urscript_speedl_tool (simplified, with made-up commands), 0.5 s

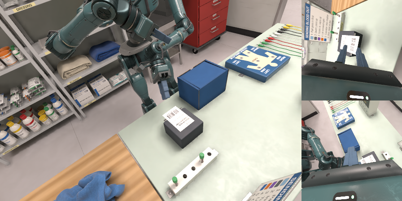R 3 236 507, 66 71 26, 37 0 -93, 0. L -33 477 494, 11 64 -76, -36 74 57, 28. Base. Camera 1414, -14 70 70, 98 20 0

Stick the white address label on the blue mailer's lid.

right: speedl(in_tool([0.000, 0.000, 0.000, 0.00, 0.00, 0.00]), a=5)
right: rq_move(255)
left: speedl(in_tool([0.014, 0.003, 0.014, 0.00, -0.01, -0.02]), a=5)
left: rq_move(190)
set_base([0.000, 0.000, 0.000])
